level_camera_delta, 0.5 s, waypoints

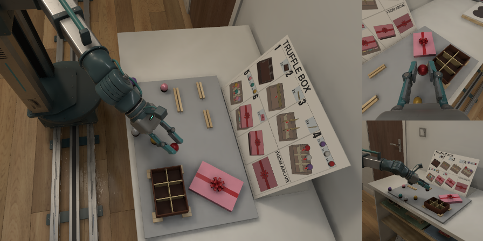R 46 710 303, 71 57 -42, -51 0 -86, 26. Camera 837, 8 88 47, 100 -9 0

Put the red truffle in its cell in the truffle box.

R505550439500508500499
